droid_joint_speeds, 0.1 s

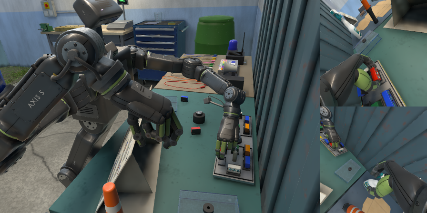R joints 108 82 -66 101 97 -94 7, 405 -418 382, 0 0 -100, 96 26 0, 35, tips 15 22 124, 24 72 125, 7 72 125, -10 40 66, -22 39 60. L joints 80 14 -89 62 112 -60 -56, 534 -37 73, 0 -1 -100, 9 100 -1, 39, tips 14 -20 124, 23 -74 125, 6 -75 125, -10 -43 56, -22 -41 51. Torso joints 463. Base. Camera 543 -759 660, -30 83 -48, 95 31 -5

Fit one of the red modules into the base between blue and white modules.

[0.00, 0.00, 0.00, 0.00, 0.00, 0.00, 0.00, 0.63, 0.000, 0.000, 0.000, 0.000, 0.000, 0.000, 0.000, 0.000, 0.000, 0.000, 0.000, 0.000, 0.000, 0.000, 0.000, -0.03, 0.00, 0.00, -0.04, -0.04, 0.07, 0.11, 0.75, 0.000, 0.000, 0.000, 0.000, 0.000, 0.000, 0.000, 0.000, 0.000, 0.000, 0.000, 0.000, 0.000, 0.000, 0.000, 0.000, 0.000, 0.000, 0.00]
